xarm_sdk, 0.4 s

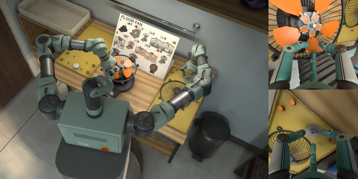R 584 -457 830, 0 0 -100, -17 -99 0, 50, tips 0 -33 147, 29 16 146, -28 16 147. L 423 2 927, -1 -37 -93, 25 -90 36, 32, tips 0 26 147, 20 -12 146, -20 -12 146. Base. Camera -461 -213 2167, 54 6 -84, 18 -98 5
right.set_servo_cartesian([584.4, -456.9, 829.8, -179.9, 0.2, -9.6])
right.set_gripper_position(298)
right.move_thumb(0.0, -33.0, 146.6)
right.move_index(28.6, 16.3, 146.1)
right.move_middle(-28.4, 16.4, 146.6)
left.set_servo_cartesian([423.1, 1.6, 927.2, 158.9, 5.6, 13.2])
left.set_gripper_position(193)
left.move_thumb(0.0, 26.2, 146.7)
left.move_index(19.6, -11.7, 146.0)
left.move_middle(-20.1, -11.6, 146.3)
base.move(0.0, 0.0, 0.0)

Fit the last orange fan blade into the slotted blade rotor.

right.set_servo_cartesian([584.6, -457.1, 829.5, -179.9, 0.2, -9.6])
right.set_gripper_position(301)
right.move_thumb(0.0, -33.6, 146.9)
right.move_index(28.7, 16.3, 146.0)
right.move_middle(-29.0, 16.6, 146.4)
left.set_servo_cartesian([423.0, 2.0, 926.3, 159.0, 5.7, 13.2])
left.set_gripper_position(270)
left.move_thumb(0.0, 28.5, 146.3)
left.move_index(28.7, -16.6, 147.0)
left.move_middle(-26.4, -15.3, 146.9)
